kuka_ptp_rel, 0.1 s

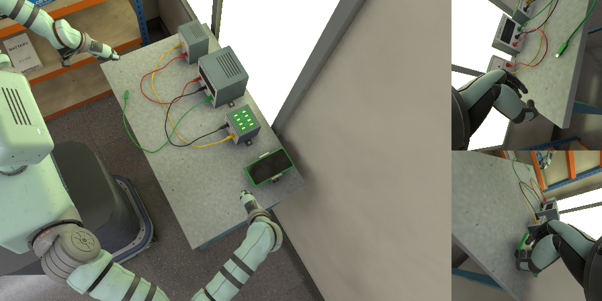R joints 46 69 -25 88 129 -79 -59, 561 -313 902, 38 3 -93, 0 100 4, 6, tips 15 26 90, 15 53 92, 5 36 62. L joints 42 118 -68 139 23 -22 67, 378 379 858, 17 18 -97, -85 52 -6, 8, tips 14 -25 91, 14 -55 92, 5 -37 62. Torso joints 193. Base. Camera 316 -395 1971, 23 24 -94, 87 -48 9

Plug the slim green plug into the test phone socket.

R: PTP_REL {A1 0.21, A2 -0.04, A3 -0.18, A4 0.21, A5 -0.25, A6 0.07, A7 0.34}
L: PTP_REL {A1 0.00, A2 -0.01, A3 -0.22, A4 -0.34, A5 -0.42, A6 0.51, A7 0.07}
L: GRIP(8.2)
SET_base({forward -1.1, left -26.9, turn_left -0.08})
